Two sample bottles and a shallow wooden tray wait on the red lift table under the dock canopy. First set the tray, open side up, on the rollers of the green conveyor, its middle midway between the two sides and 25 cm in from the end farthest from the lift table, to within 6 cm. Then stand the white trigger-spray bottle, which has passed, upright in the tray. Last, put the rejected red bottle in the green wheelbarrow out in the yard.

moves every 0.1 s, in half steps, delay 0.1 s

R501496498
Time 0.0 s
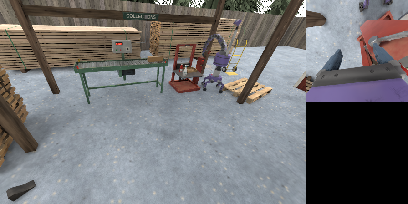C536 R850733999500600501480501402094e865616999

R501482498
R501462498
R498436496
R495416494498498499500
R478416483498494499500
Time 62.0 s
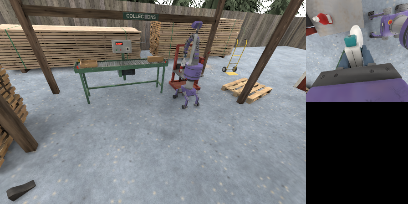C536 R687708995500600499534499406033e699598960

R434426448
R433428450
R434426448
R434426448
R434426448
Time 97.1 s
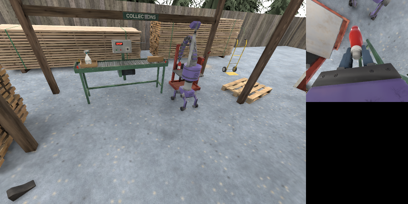C536 R655725963500600499449499414030e667608941

B462536501
B460538501
B459539501
B457541502
B455543502
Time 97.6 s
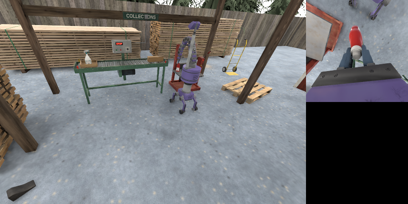C536 R644725936500600499450499414030e656608913

B454544501
B453545501
B451546501
B451547502
B450549502
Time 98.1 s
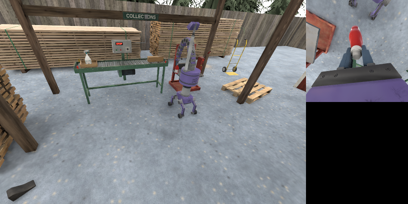C536 R630725902500600499450499413030e643608880

B449549501
B447550501
B447551502
B446552502
B447551502
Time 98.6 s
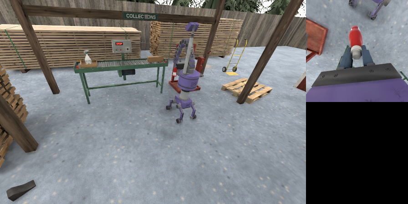C536 R616725865500600499451499413030e628608843

B446551501
B445552501
B445553502
B445553502
B445553502
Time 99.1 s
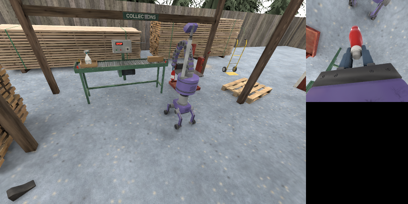C536 R600725826500600499451499413030e613608804

B445553502
B446552501
B447551501
B446551502
B447550502
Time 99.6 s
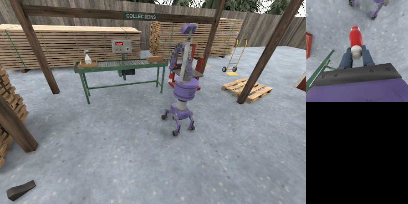C536 R586725791500600499452499412030e598608765

B448550501
B450548501
B450548502
B451547502
B451546501
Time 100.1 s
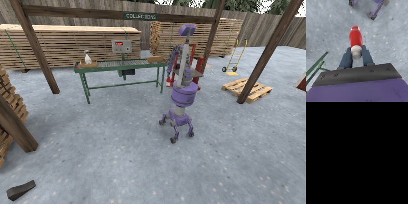C536 R571725750500600500452499412030e584608728

B453545501
B454544501
B456542502
B458540502
B459539501
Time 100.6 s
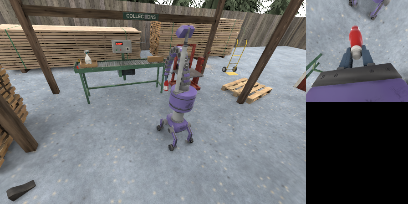C536 R558725716500600500453500412030e571608694

B461537501
B463536501
B465534501
B467532501
B468530501
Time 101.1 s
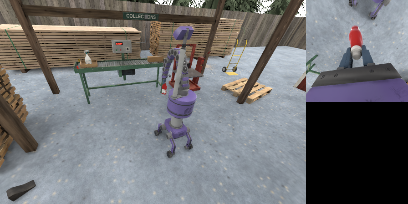C536 R548725688500600500453500412030e561608666

B471528501
B473526501
B474525501
B477522500
B479520500
